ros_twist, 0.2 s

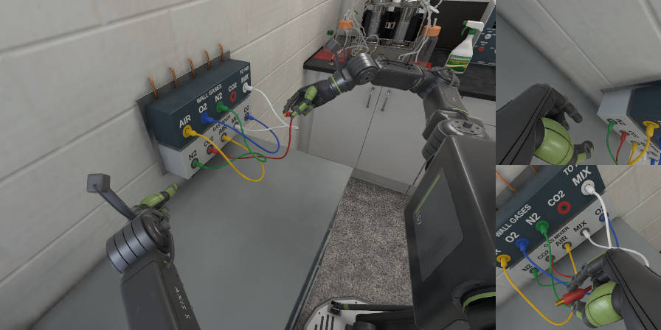R 435 -298 303, 47 76 -44, 67 -63 -38, 0, tips 9 37 123, 24 56 125, 7 45 63, -10 42 56, -22 42 51. L 622 82 284, 5 -96 -27, -77 -21 60, 17, tips 15 -24 124, 15 -69 125, 7 -43 74, -10 -40 66, -21 -39 59. Base. Camera 307 371 694, 28 -69 -66, -94 -35 -4

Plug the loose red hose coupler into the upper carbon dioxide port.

right_twist: {linear: {x: 0.087, y: -0.057, z: 0.021}, angular: {x: 0.05, y: 0.14, z: -0.70}}
right_gripper: {position: 0.000}
right_thumb: {thumb_x: 0.000, thumb_y: 0.000, thumb_z: 0.000}
right_index: {index_x: 0.000, index_y: 0.000, index_z: 0.000}
right_middle: {middle_x: 0.000, middle_y: 0.000, middle_z: 0.000}
right_ring: {ring_x: 0.000, ring_y: 0.000, ring_z: 0.000}
right_little: {little_x: 0.000, little_y: 0.000, little_z: 0.000}
left_twist: {linear: {x: 0.000, y: 0.000, z: 0.000}, angular: {x: 0.00, y: 0.00, z: 0.00}}
left_gripper: {position: 0.017}
left_thumb: {thumb_x: 0.000, thumb_y: 0.000, thumb_z: 0.000}
left_index: {index_x: 0.000, index_y: 0.000, index_z: 0.000}
left_middle: {middle_x: 0.000, middle_y: 0.000, middle_z: 0.000}
left_ring: {ring_x: 0.000, ring_y: 0.000, ring_z: 0.000}
left_little: {little_x: 0.000, little_y: 0.000, little_z: 0.000}
cmd_vel: {linear: {x: 0.000, y: 0.000}, angular: {z: 0.00}}
